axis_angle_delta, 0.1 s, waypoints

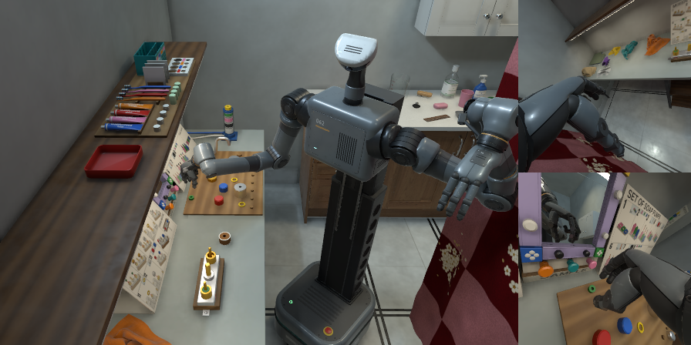R 392 -519 140, 1 1 -100, -9 -100 -1, 35, tips 16 21 124, 26 73 125, 6 72 125, -13 40 67. L 266 441 545, 0 0 -100, -100 0 0, 96, tips 17 13 122, 29 -106 123, 6 -107 125, -18 -107 121. Base. Camera 1124 594 1158, -58 -56 -60, -69 72 0

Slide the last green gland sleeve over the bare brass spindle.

right position: -2.2 -3.4 -5.3; rotation: -0.03 0.00 -1.00 8.6; gripper: 3.6; thumb: 0.0 0.0 0.0; index: 0.0 0.0 0.0; middle: 0.0 0.0 0.0; ring: 0.0 0.0 -0.1
left position: 0.0 0.0 0.0; rotation: 0.97 0.10 -0.24 0.2
base: 0.0 0.0 0.0
